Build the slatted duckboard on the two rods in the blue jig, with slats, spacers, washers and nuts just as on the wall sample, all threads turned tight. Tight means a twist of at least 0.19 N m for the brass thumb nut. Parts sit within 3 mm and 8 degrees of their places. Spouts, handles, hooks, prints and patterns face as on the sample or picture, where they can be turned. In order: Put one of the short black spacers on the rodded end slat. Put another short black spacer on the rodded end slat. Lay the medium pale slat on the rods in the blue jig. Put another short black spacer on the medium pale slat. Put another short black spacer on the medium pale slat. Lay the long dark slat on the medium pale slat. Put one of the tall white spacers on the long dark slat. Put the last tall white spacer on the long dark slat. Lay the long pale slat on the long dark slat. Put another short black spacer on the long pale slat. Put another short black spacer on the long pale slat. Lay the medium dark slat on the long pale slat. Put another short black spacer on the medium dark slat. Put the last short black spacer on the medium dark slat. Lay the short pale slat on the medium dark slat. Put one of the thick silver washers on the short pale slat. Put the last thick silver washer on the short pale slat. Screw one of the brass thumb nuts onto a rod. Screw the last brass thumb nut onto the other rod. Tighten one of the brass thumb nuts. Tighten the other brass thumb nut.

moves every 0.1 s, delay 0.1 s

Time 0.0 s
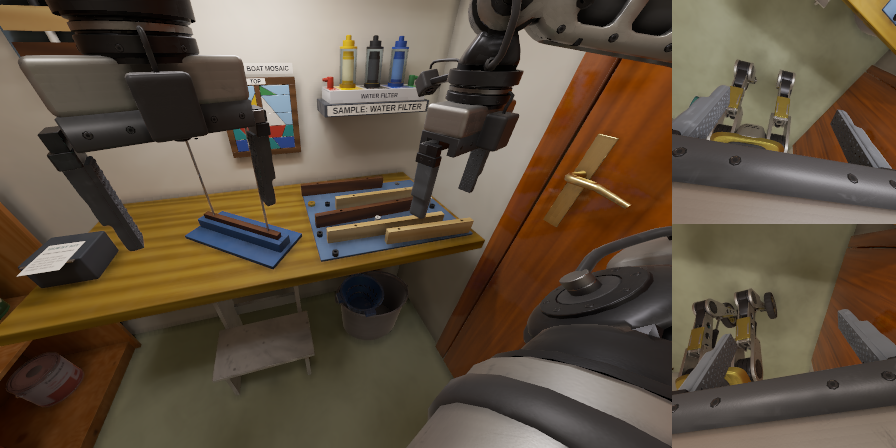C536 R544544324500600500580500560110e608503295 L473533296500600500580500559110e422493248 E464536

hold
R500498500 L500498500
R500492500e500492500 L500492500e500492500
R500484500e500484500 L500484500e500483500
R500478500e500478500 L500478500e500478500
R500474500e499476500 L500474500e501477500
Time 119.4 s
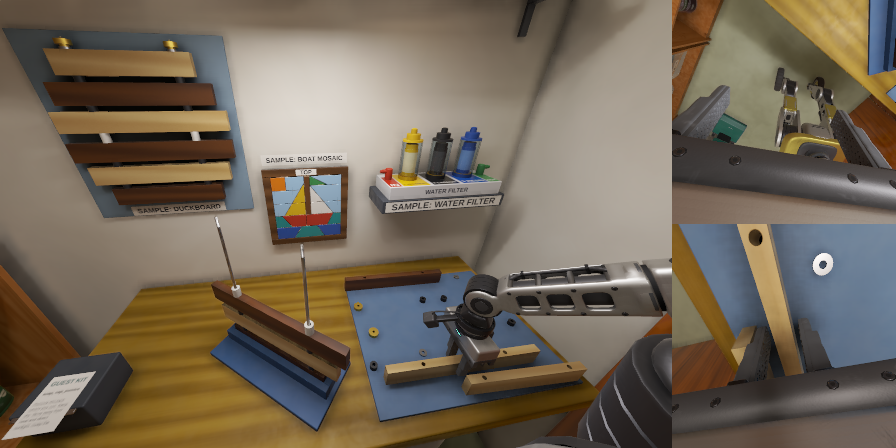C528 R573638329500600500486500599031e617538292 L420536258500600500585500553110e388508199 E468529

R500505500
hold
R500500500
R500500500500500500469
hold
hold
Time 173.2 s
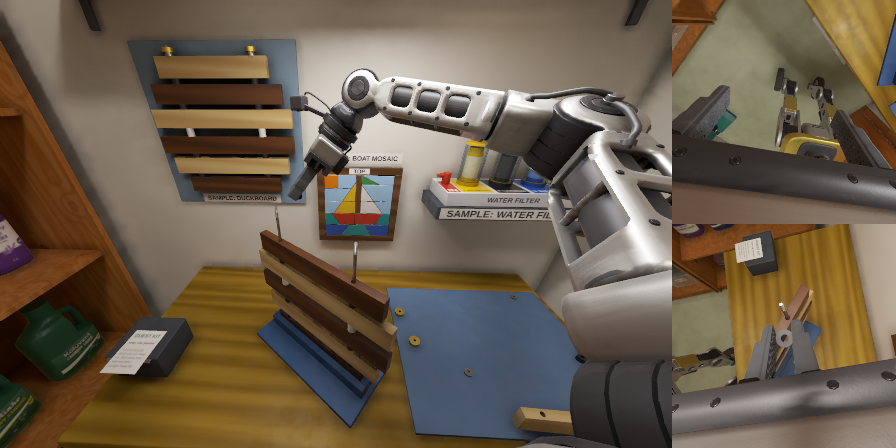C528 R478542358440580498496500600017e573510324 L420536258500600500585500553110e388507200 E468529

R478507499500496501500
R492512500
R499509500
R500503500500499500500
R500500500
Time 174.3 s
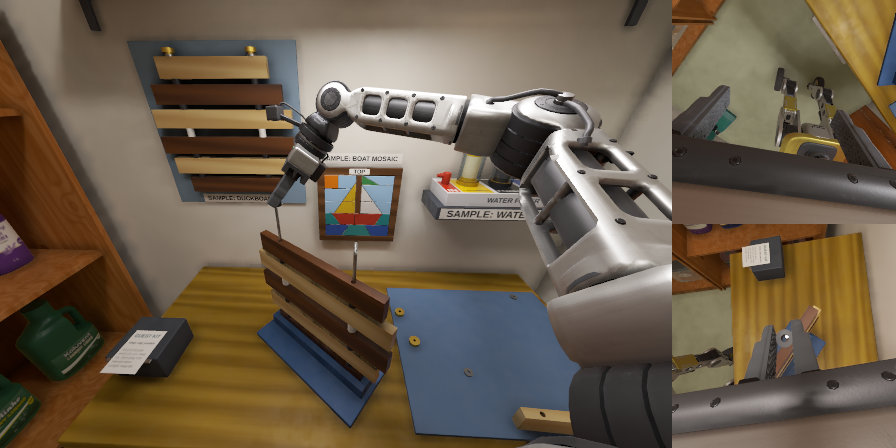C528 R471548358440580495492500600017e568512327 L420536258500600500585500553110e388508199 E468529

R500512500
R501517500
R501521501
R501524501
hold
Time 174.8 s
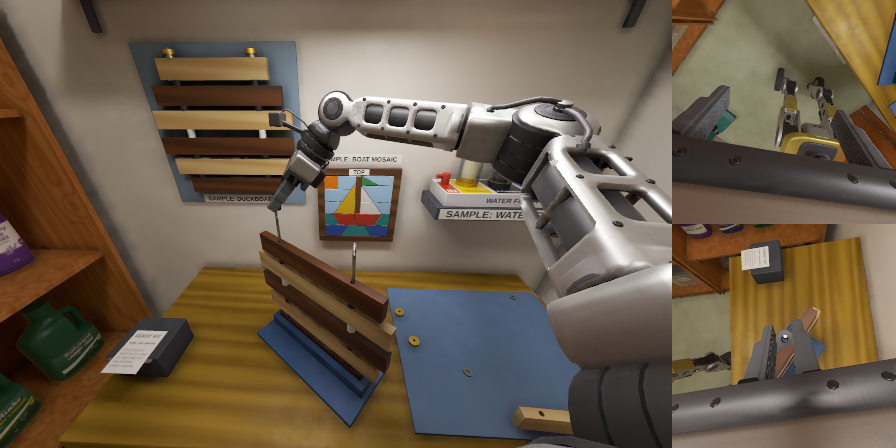C528 R471550358438578496492499600018e569514328 L420536258500600500585500553110e387508200 E468529

R500514500
hold
hold
R500511501499500497500
R500508501
hold
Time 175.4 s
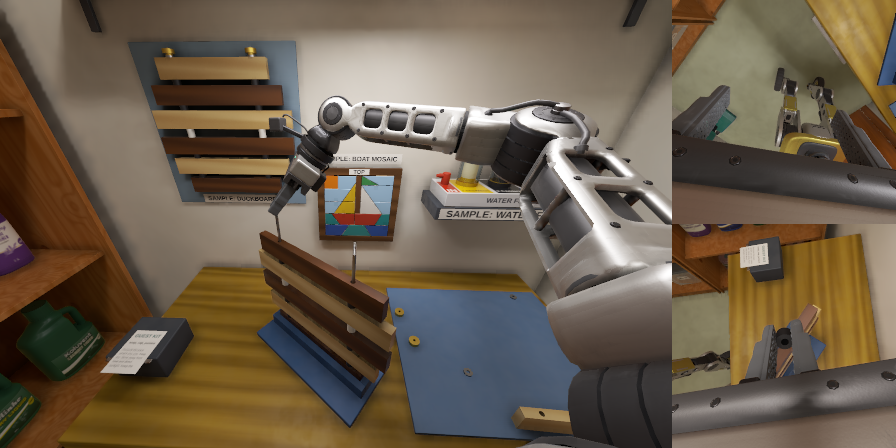C528 R471551358439579496492500600016e569514327 L420536258500600500585500553110e387508200 E468529

hold
R500509501
R500511501
R500512501
R500514501
hold
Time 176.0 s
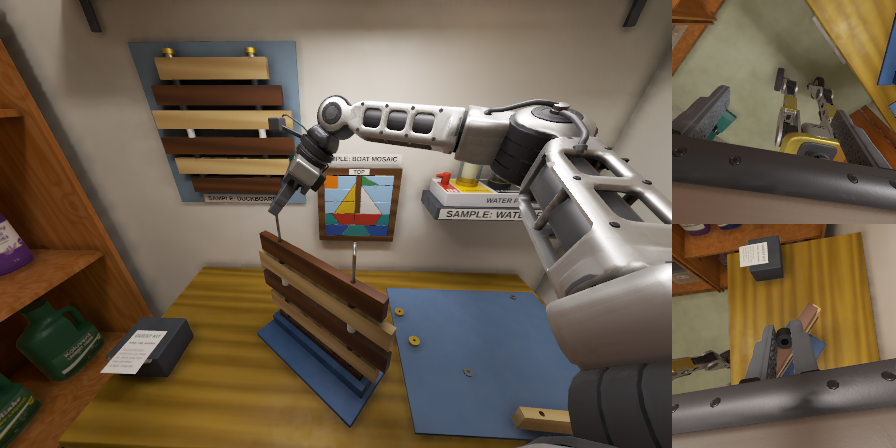C528 R471551358438579496492499600016e569514328 L420536258500600500585500553110e387508200 E468529

hold
R500511501e497498500
R500508501
R499508500
R499508499
R500509499
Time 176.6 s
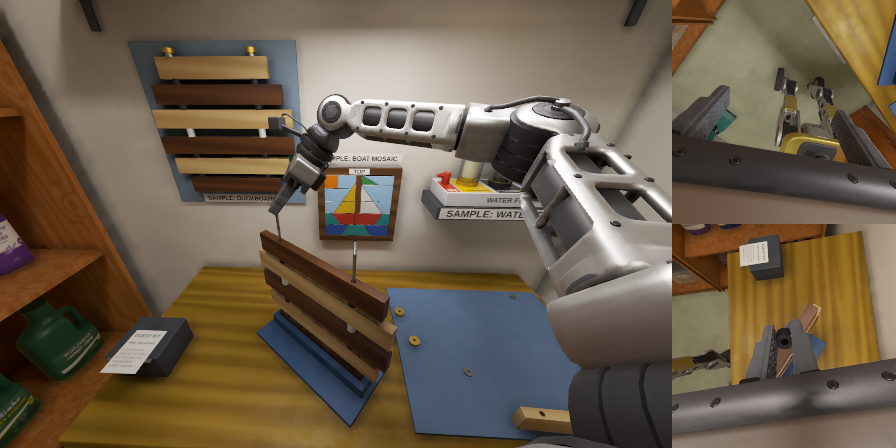C528 R471551358439579495492500600016e568513327 L420536258500600500585500553110e388507200 E468529

R500511500
R501512500
R501514500
hold
hold
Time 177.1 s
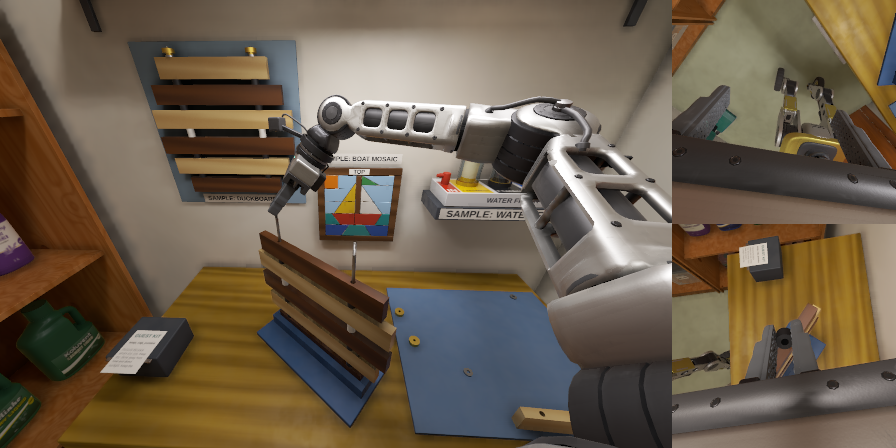C528 R471551358438578496493499600016e569513327 L420536258500600500585500553110e388508200 E468529

R500511500
R501508500
hold
R501508501
R501509501
R501511500
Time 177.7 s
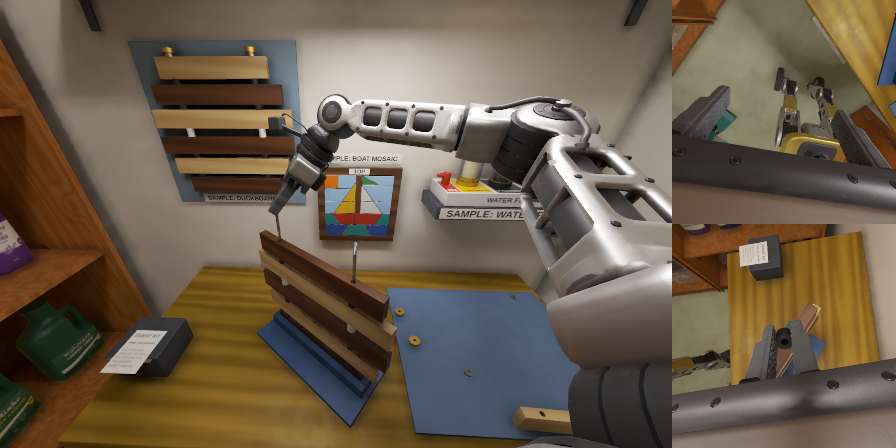C528 R471551358439579496492500600016e569513327 L420536258500600500585500553110e388508200 E468529

R501512500
R501514500
hold
hold
R501511500
R501508500
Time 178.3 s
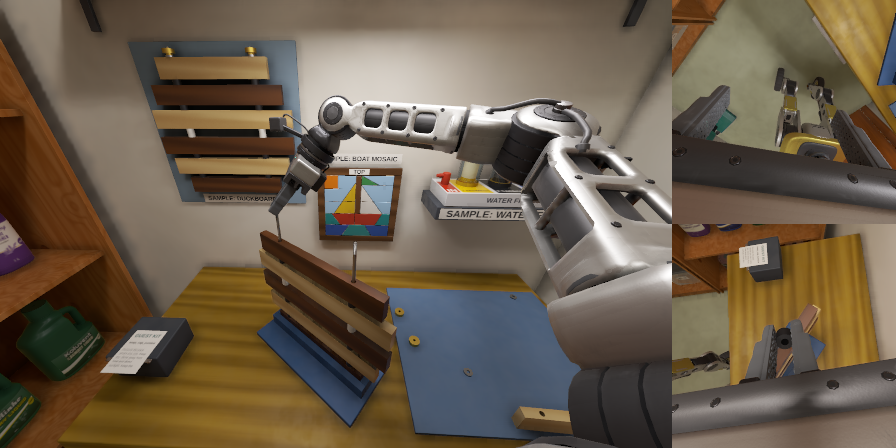C528 R471551358438579496493499600016e569513327 L420536258500600500585500553110e388508200 E468529

R500508499
hold
R501509499
R501510499
R501512499
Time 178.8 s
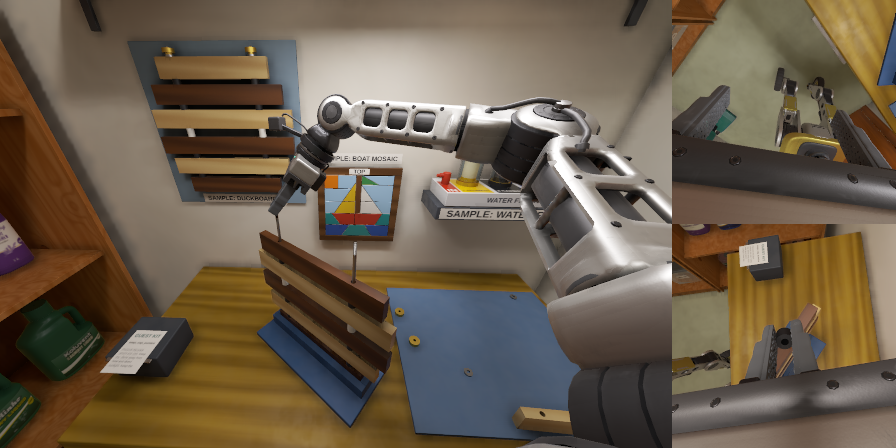C528 R471551358439579496492499600016e569513327 L420536258500600500585500553110e388507200 E468529

R501514499
hold
hold
R501511500
R501508500
R500508500
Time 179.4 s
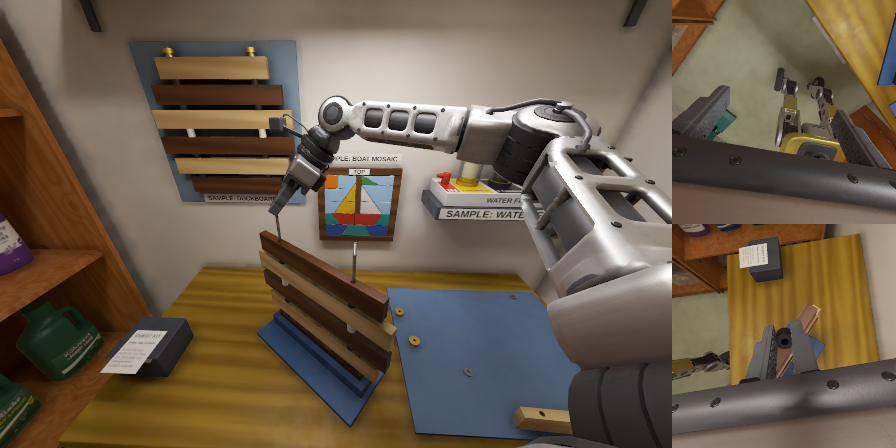C528 R471551358438579496492499600016e569513327 L420536258500600500585500553110e388508200 E468529

R499508500
R499509500
R499510500
R499512501
R499514501
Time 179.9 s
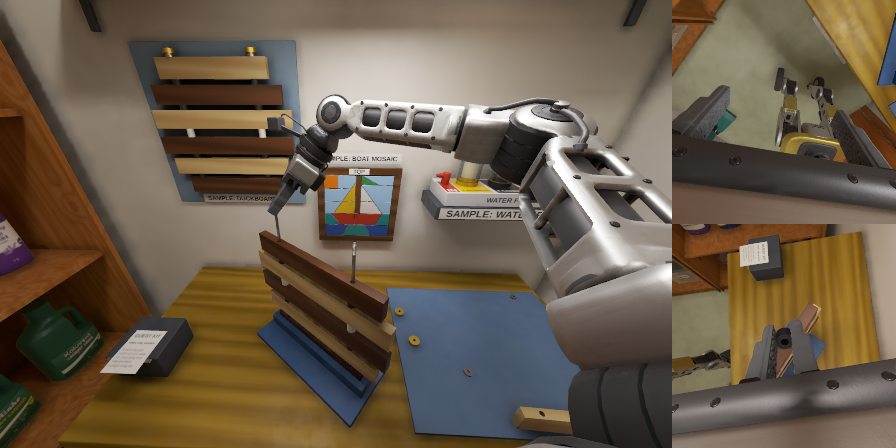C528 R471551358439579496492499600016e568513327 L420536258500600500585500553110e387508200 E468529

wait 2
R500511501
R500508501
R500508502
R501508502
R501509502e499498500
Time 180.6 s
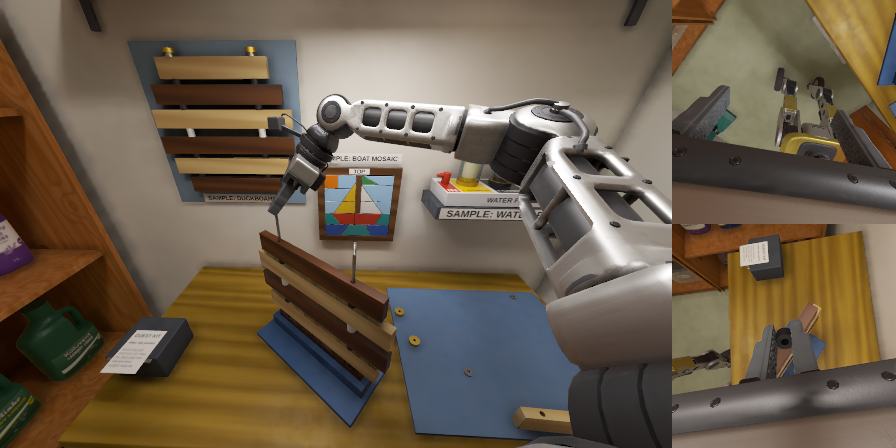C528 R471551358439579495492500600016e568514327 L420536258500600500585500553110e387507200 E468529

R500510501
R500512501
R500514501
hold
hold
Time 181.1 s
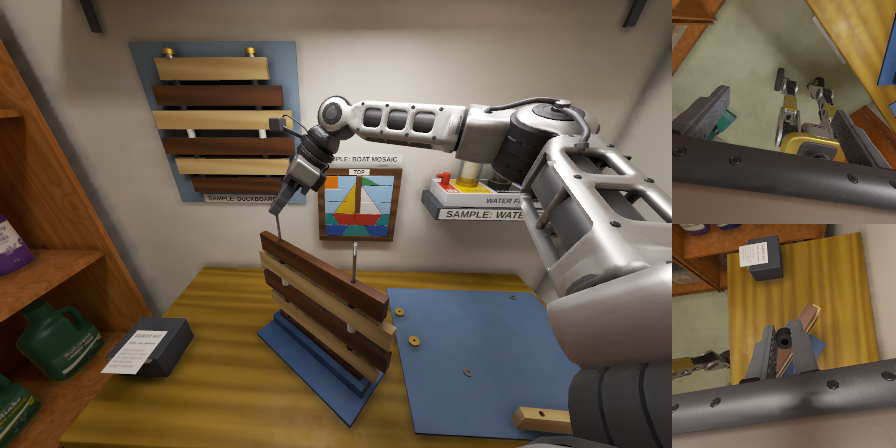C528 R471551358438579496492499600016e569513327 L420536258500600500585500553110e387508200 E468529

R500511501
R500508501
R499508501
R498508501
R498509501
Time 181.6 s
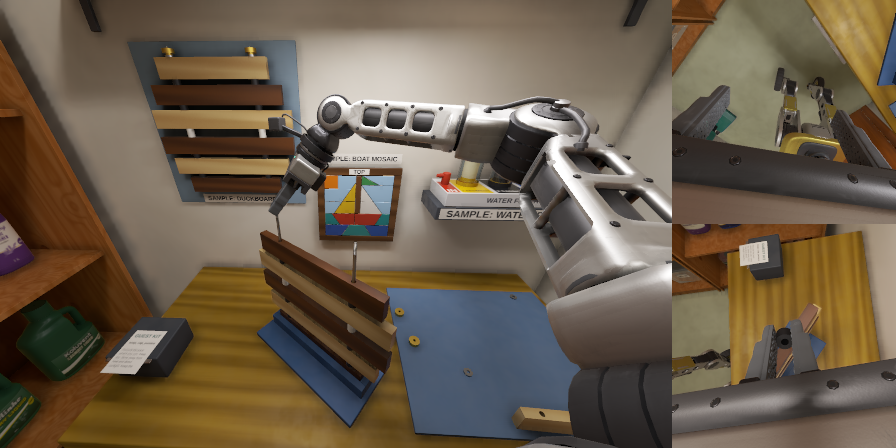C528 R471551358439579495492500600016e568513327 L420536258500600500585500553110e387508200 E468529

R499510501
R499512502
R499514502
hold
hold
R499511502
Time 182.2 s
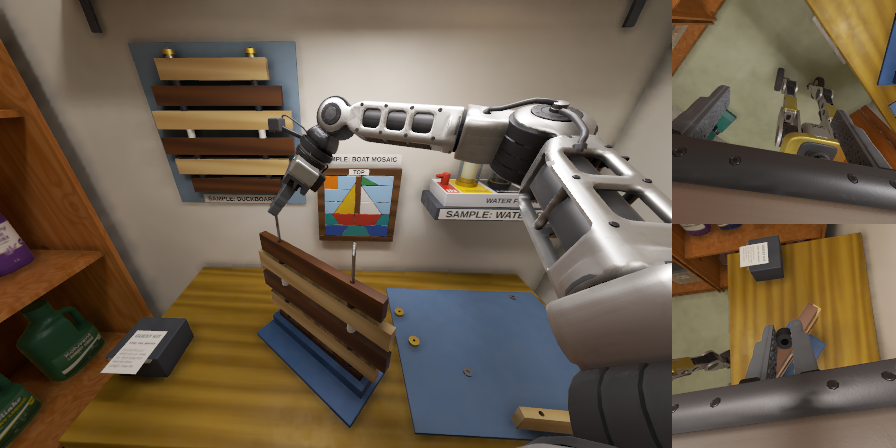C528 R471551358439579496492499600016e568513328 L420536258500600500585500553110e387508200 E468529

R499508502
R499508500
R500508499
R500509499
R500510499
R500512499
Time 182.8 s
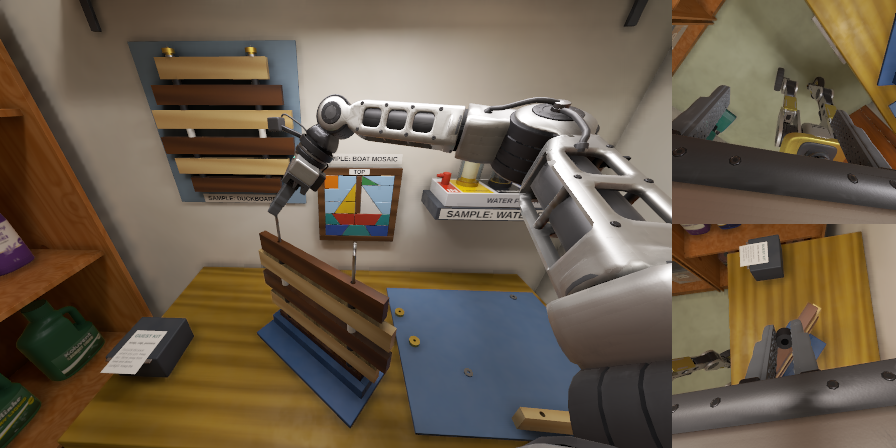C528 R471551358439579496492499600016e569513327 L420536258500600500585500553110e388508200 E468529

R500514500
R501514500
R501514500
hold
hold
R501511500
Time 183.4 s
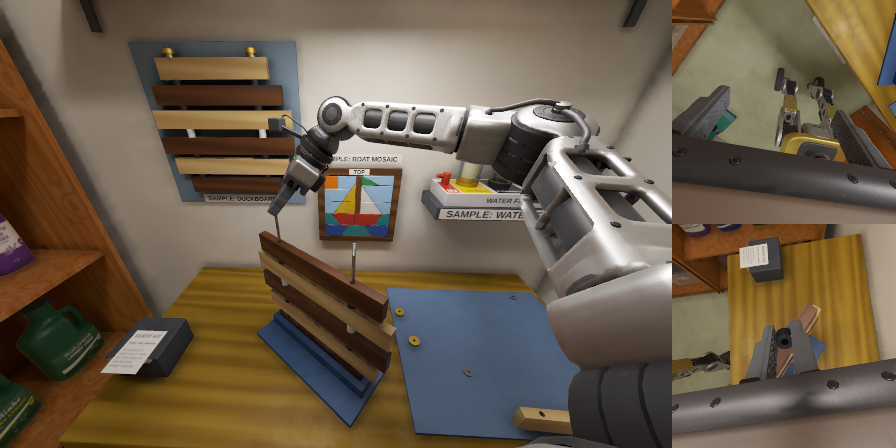C528 R471551358438578496493499600016e569514327 L420536258500600500585500553110e387508200 E468529

R501508500
R502508500
R502508501
R502509501
R502510500
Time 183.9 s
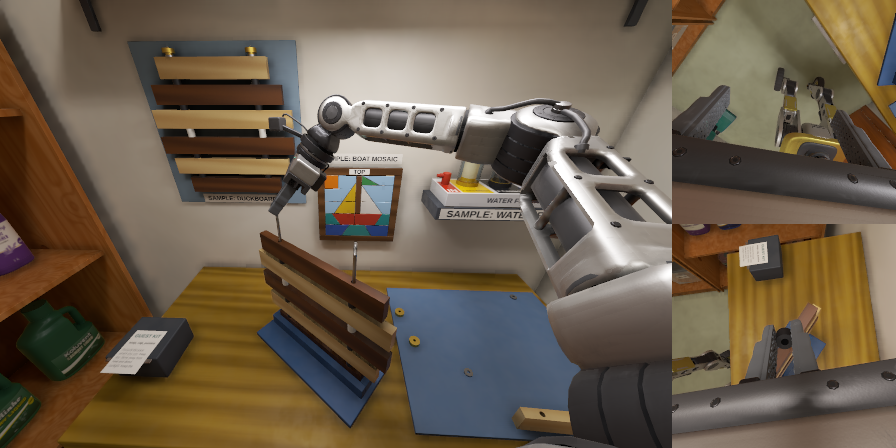C528 R471551358439579496492499600016e569514327 L420536258500600500585500553110e388508200 E468529

R501512500
R501514500
hold
hold
R501509500
R501504499
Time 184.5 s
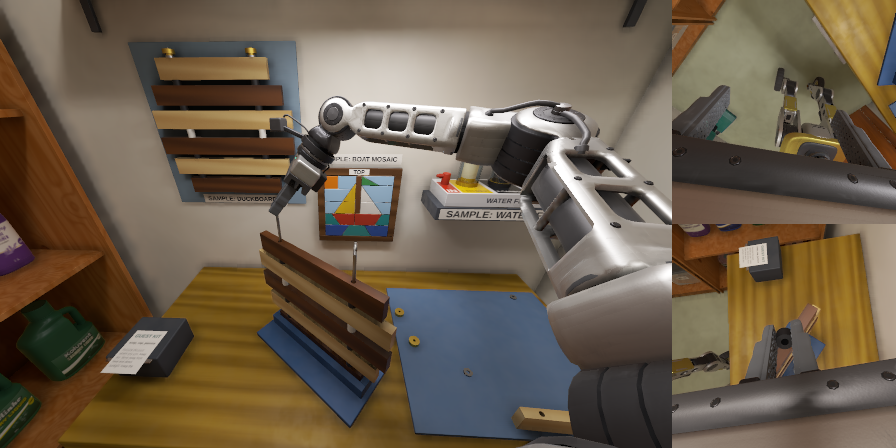C528 R472551358438578496493499600016e569514327 L420536258500600500585500553110e388508200 E468529

R501499499
R501495499500500498500e497492498
R500492499501500495500
R498492500501500490500
R496494500501500485500
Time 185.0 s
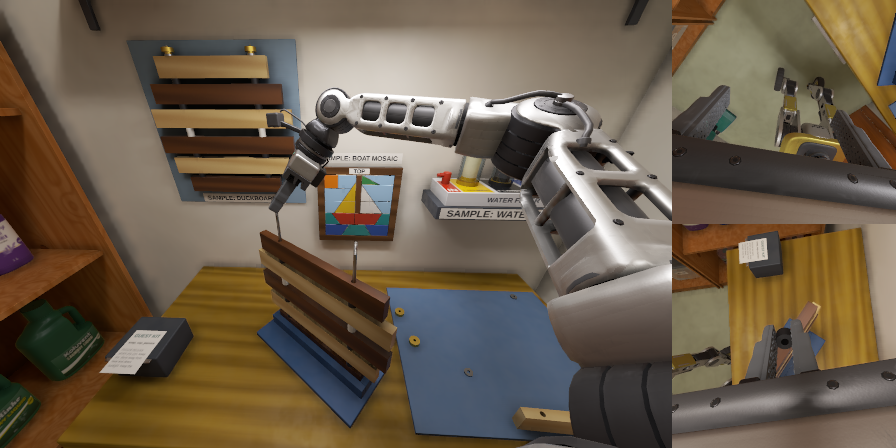C528 R472549358444583496492500600016e565509326 L420536258500600500585500553110e388507200 E468529

R496494500501500483500
R498495499501500482500
R501498500501500482500
R502500500502500482500
R502501500502500482500
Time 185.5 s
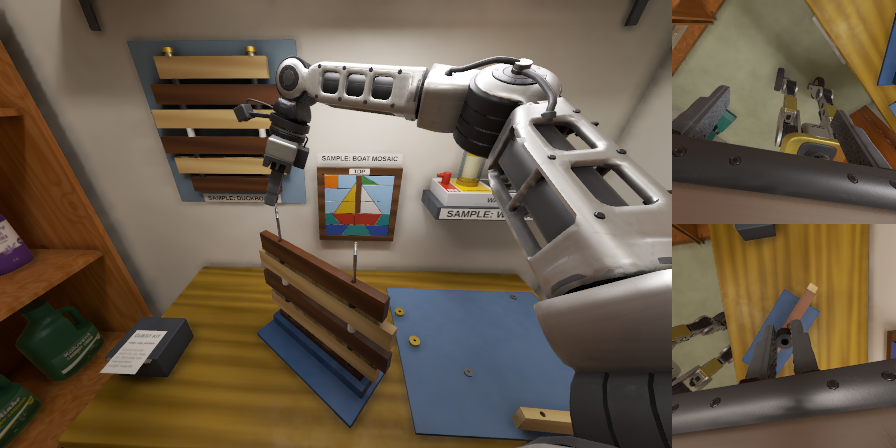C528 R471547358473596497492500600016e548502325 L420536258500600500585500553110e388507200 E468529

R502501500501500482500
R502502500501500483500e466495492
R502502500501500485500
R502500500501500488500
R501501500501500493500
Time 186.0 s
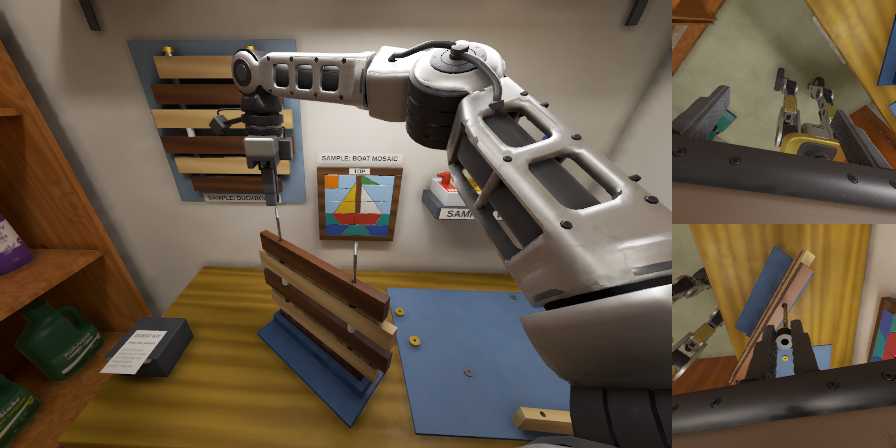C528 R472547358503600500492500600016e531500321 L420536258500600500585500553110e388507200 E468529

hold
hold
hold
R500504501
R500508501
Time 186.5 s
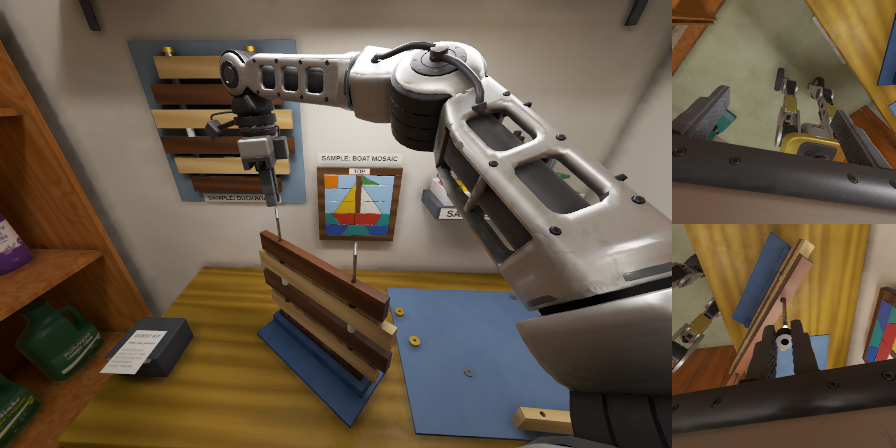C528 R472548358507600501492500600016e530500321 L420536258500600500585500553110e388507200 E468529

R501509501
R501507500
R500506500
R499505500
R500503500
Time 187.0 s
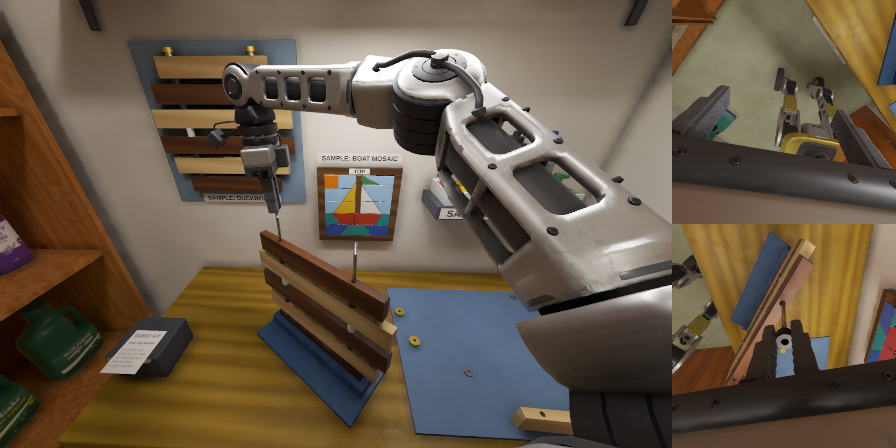C528 R472551358507600501492500600016e531502322 L420536258500600500585500553110e388507200 E468529

hold
hold
hold
R500503500
R500507500
R500509500
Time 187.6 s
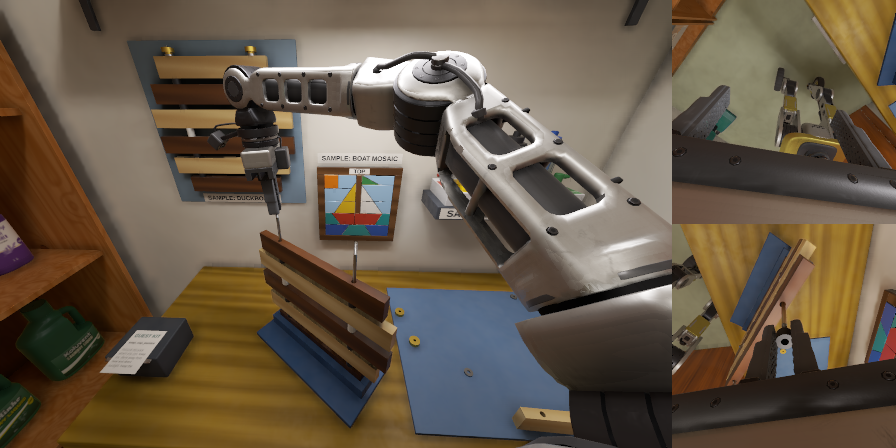C528 R472552358507600501492500600016e532502322 L420536258500600500585500553110e388507200 E468529

R500510500
R500509500
R500508500
R500505500
hold
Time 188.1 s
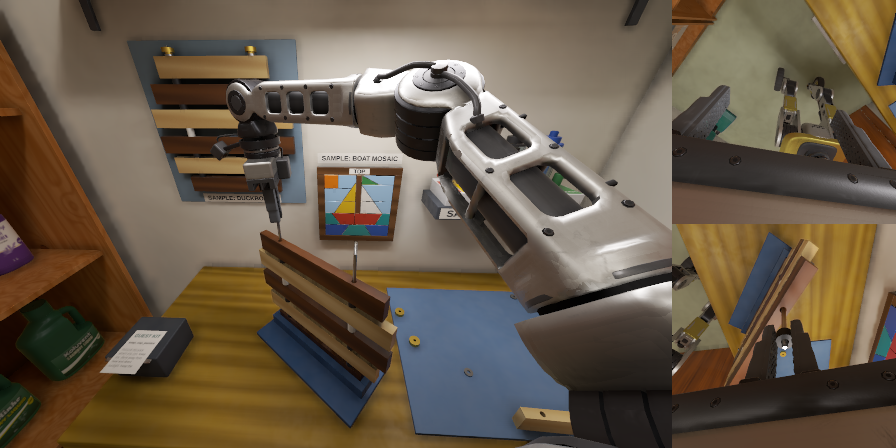C528 R472556358506600501492499600016e532504323 L420536258500600500585500553110e388507200 E468529

hold
R500500500e497497498
R500498500
R499497500
hold
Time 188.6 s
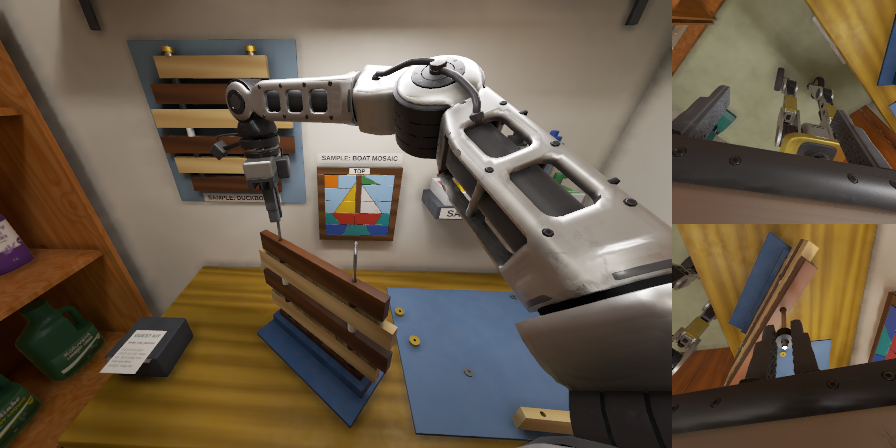C528 R472556358507600501492500600016e532503322 L420536258500600500585500553110e388507199 E468529

R499500500
R500503500
R500504500
R500504500
hold
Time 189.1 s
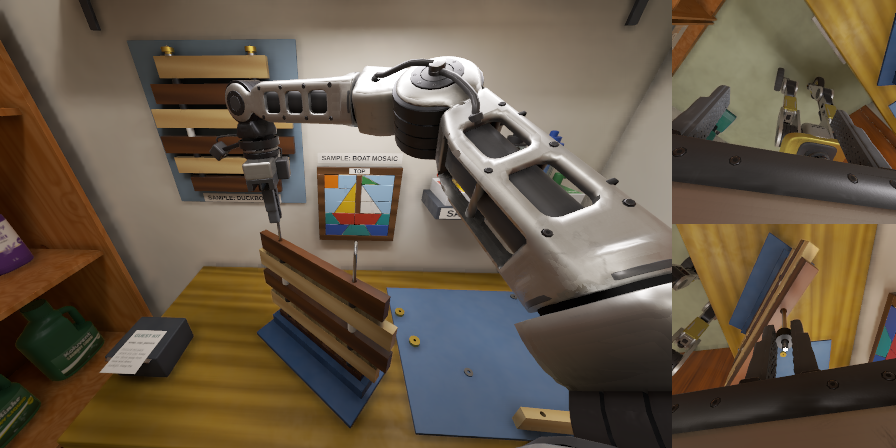C528 R472557358507600501492500600016e532503323 L420536258500600500585500553110e388507200 E468529

R500501500
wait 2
R500507500
R500515500
R500523500
R500525501
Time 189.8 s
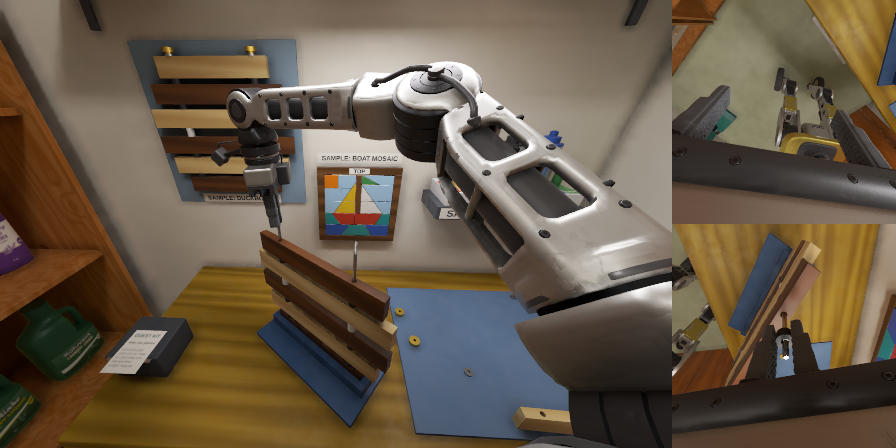C528 R472561358507600501492500600016e532505324 L420536258500600500585500553110e388507200 E468529

R500520500
R500512500
R500505500
R500502500
hold
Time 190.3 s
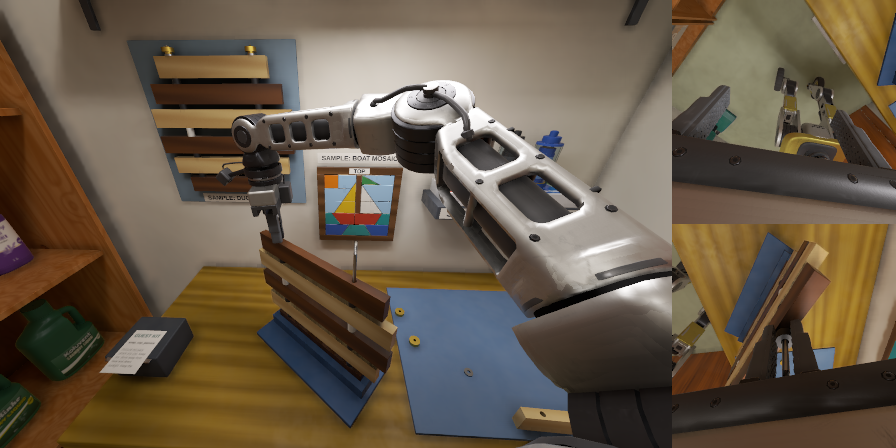C528 R472569358507600501492500600016e533508325 L420536258500600500585500553110e388507200 E468529

hold
R500500500500500500515
hold
hold
hold
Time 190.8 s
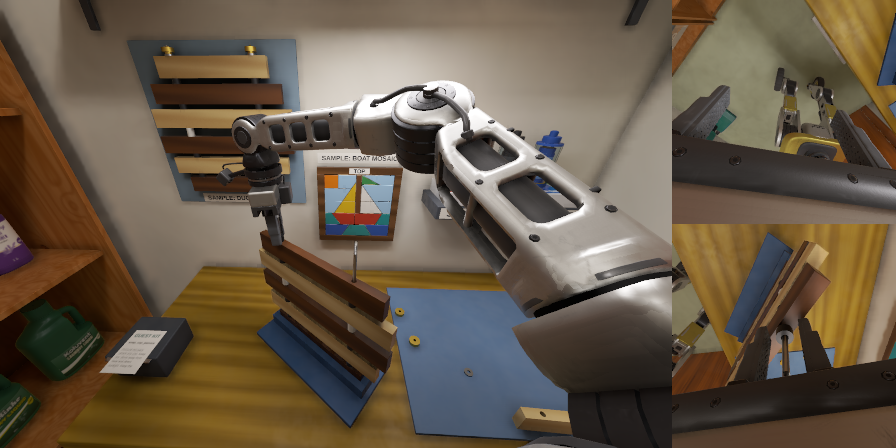C528 R472569358507600501492500600031e533508325 L420536258500600500585500553110e388507200 E468529

R501499500
R504492500e502493498
R510485501
R524481502
R538484503500502500500
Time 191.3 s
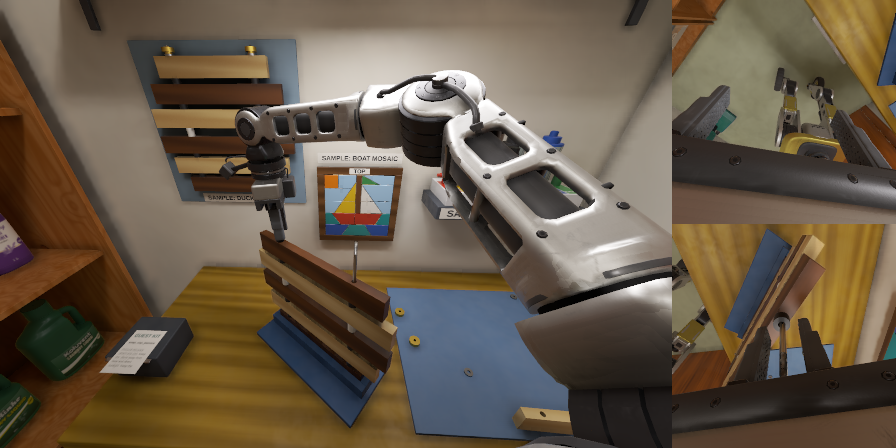C528 R477564358507600501492500600031e538505325 L420536258500600500585500553110e388507200 E468529

R544496506502508502500
R544510507504513504500
R541518508505515505500
R539521508506516505500e549517501
R538522509506517505500e547521499
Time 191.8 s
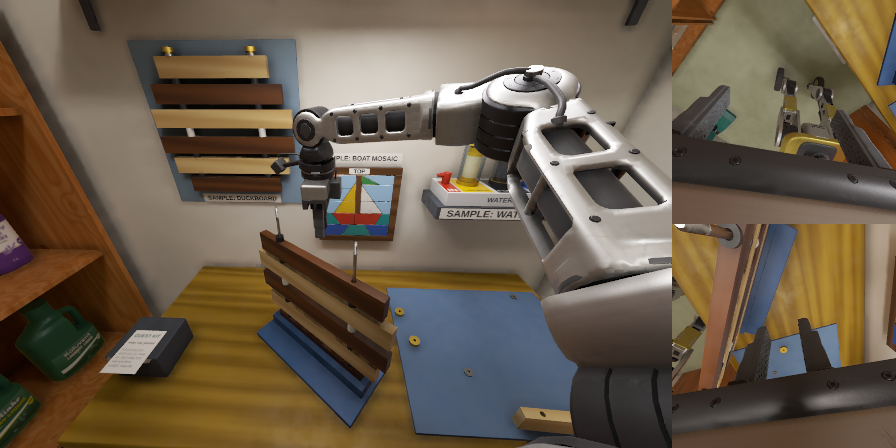C528 R500568362500600508515492599031e564507326 L420536258500600500585500553110e388507200 E468529

R538522509506517506500e544520495
R538521508506517506500e542521492
R538521508506517505500e541524490
R539521509506517505500
R539522509505517505500
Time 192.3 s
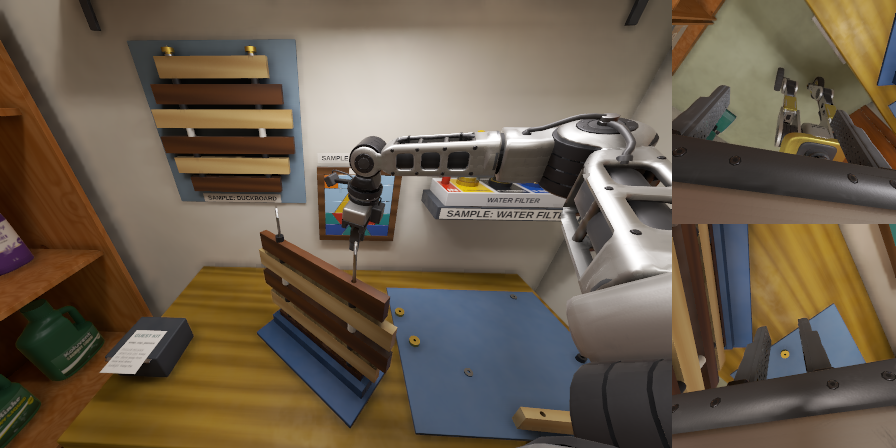C528 R521580367494598520546485587031e587519321 L420536258500600500585500553110e388507199 E468529

R538522509505517506500
R536520508506515505500
R523512504504509503500
R508504501
hold
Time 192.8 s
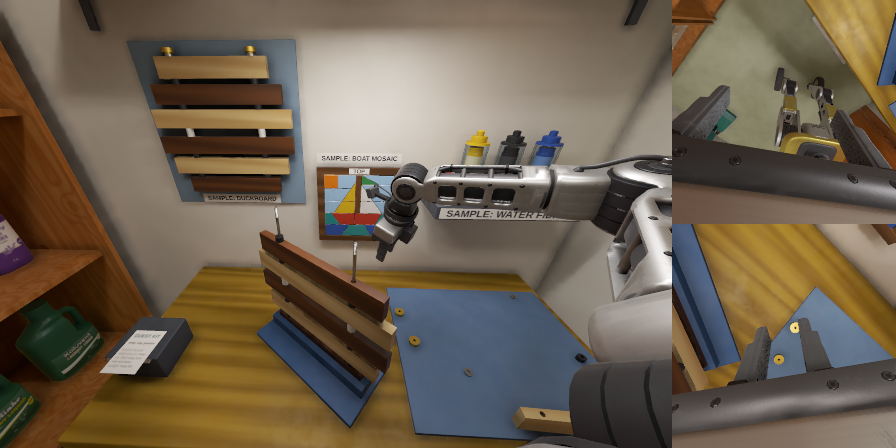C528 R535588370492595529565483574031e599527314 L420536258500600500585500553110e387508199 E468529

hold
B500500499
B500500491
B500500477
R501500500500501500500 B500500460
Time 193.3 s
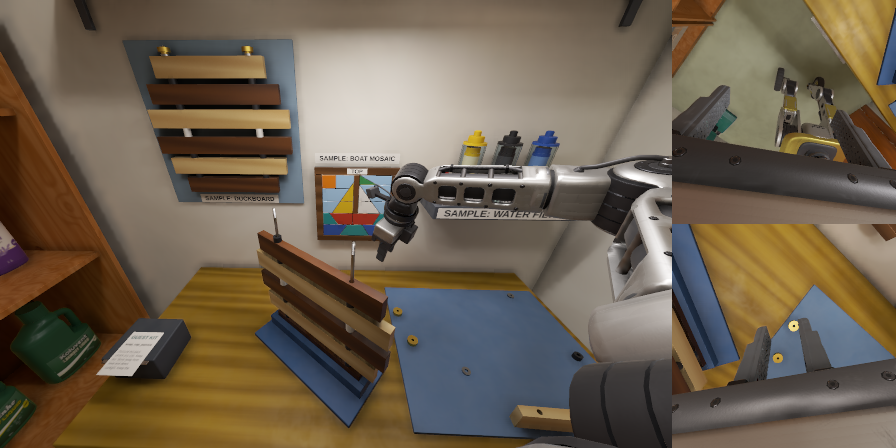C528 R535588370492596529564483575031e599527315 L420536258500600500585500553110e388508200 E468529

L501500501 B500500446
R502500500 B500500437
L501500501 B500500432
B500500432
R500500500 B500500436
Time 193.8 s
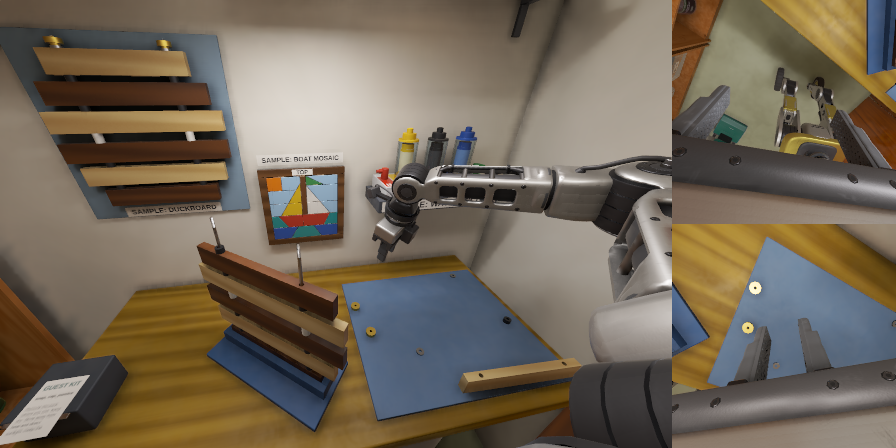C528 R535588370492595529565483574031e599527314 L420536259500600500585500553110e388507200 E468529

B500500444
B500500456
R499500500 L499500499 B500500472
B500500489
R498500500 L499500499
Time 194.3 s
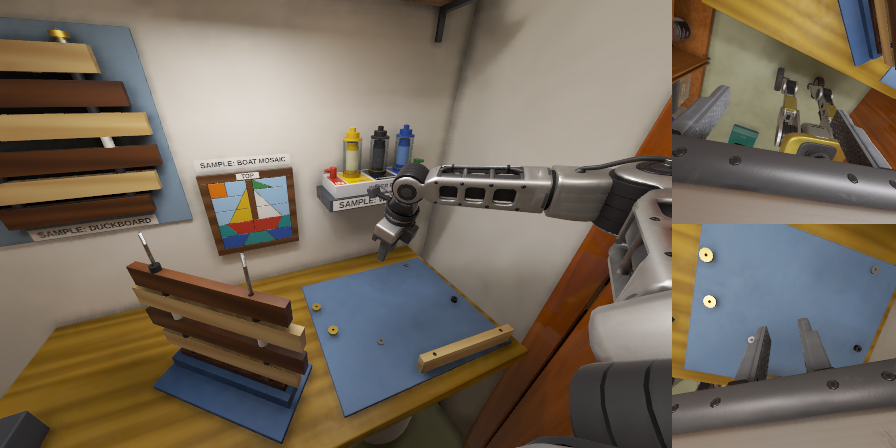C528 R535588370492595529565483574031e599527314 L420536259500600500585500553110e388507200 E468529

L499500499
hold
hold
R516509504502507502500
R533518507505514505500
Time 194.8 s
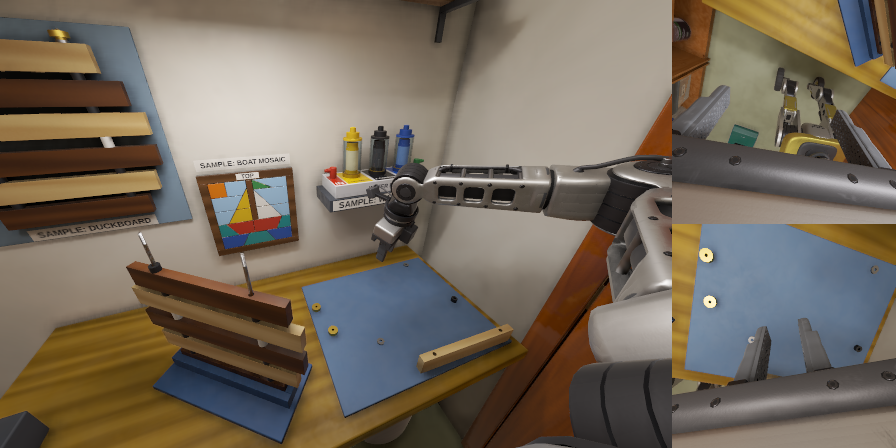C528 R537589371493595530568483571031e600528313 L420536258500600500585500553110e388508199 E468529

R541522508506517506500
R540521509506517506500
R539521509506517505500
R539521509506517505500
R540521508506517506500
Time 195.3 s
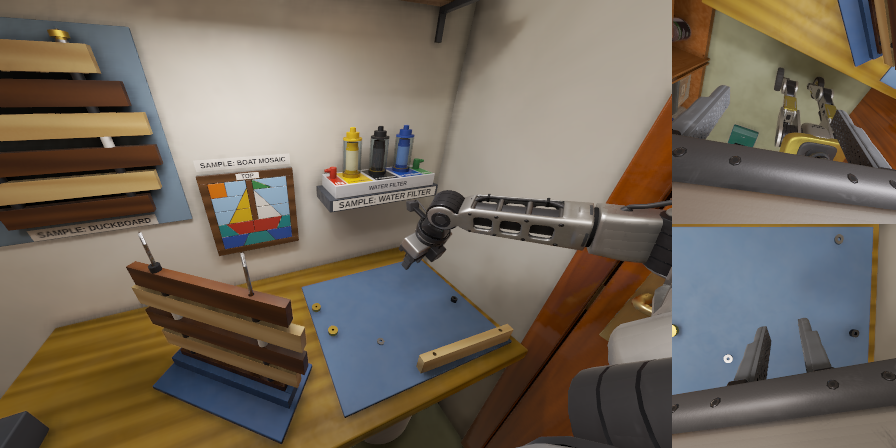C528 R559601376494590543588485544031e611538301 L420536258500600500585500553110e388508199 E468529

R540521508506517506500
R540520508506517505500
R540520508506517505500
R541521508506517505500e506499491
R540521509506516505500e503496495
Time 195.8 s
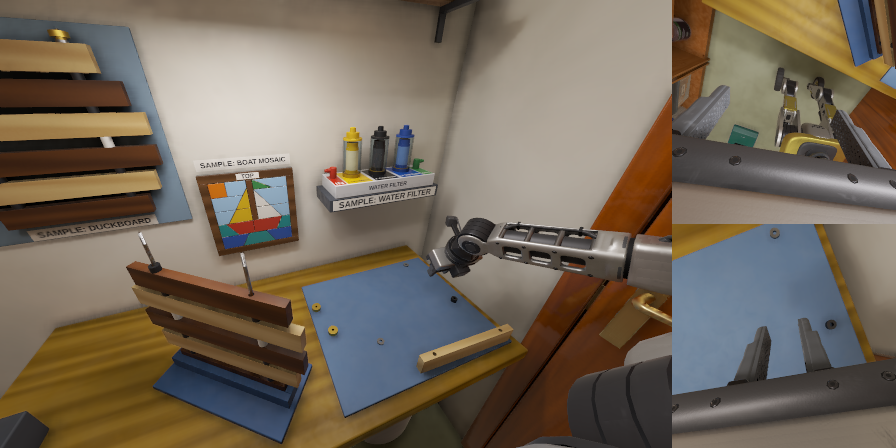C528 R580612380500585553599492513031e616541293 L420536258500600500585500553110e388508200 E468529

R540521508506516505500e501496500
R538523508506516505500
R530532506505513504500
R519538504503508503500
R508534502
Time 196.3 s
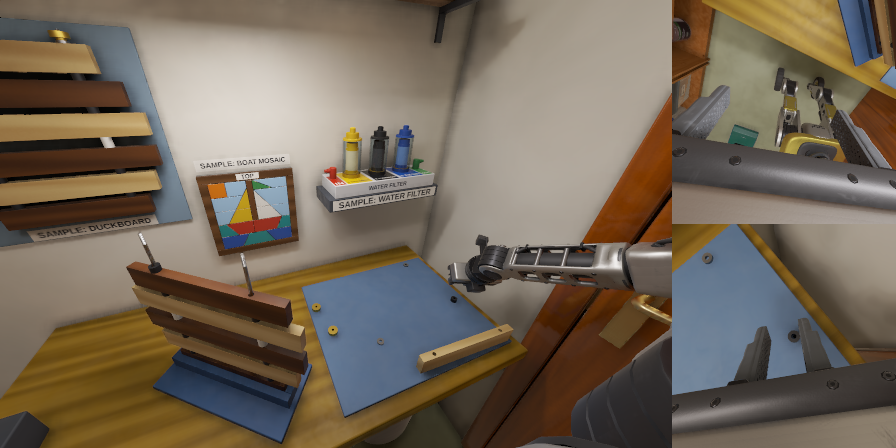C528 R598628384507580560599500488031e614540298 L420536258500600500585500553110e388508199 E468529

R502524500
R500512499
hold
hold
hold
hold
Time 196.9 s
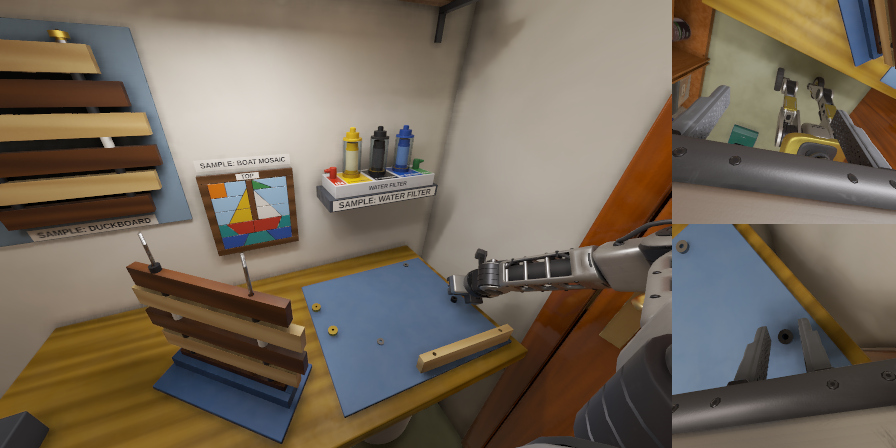C528 R598634384507580560599500488031e611540302 L420536258500600500585500553110e388508199 E468529

R499500501
hold
hold
hold
R500507500
R499514501
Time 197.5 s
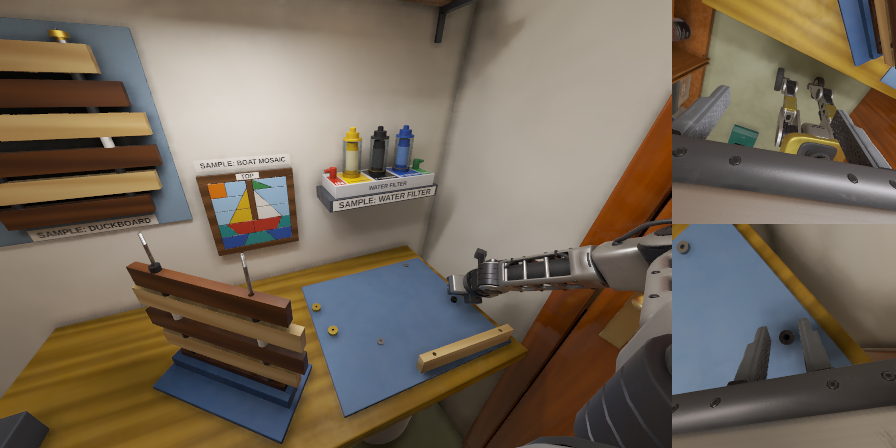C528 R598635384507580560599500487031e610540303 L420536258500600500585500553110e388508200 E468529

R499516501
R500513500
hold
R500502500
hold
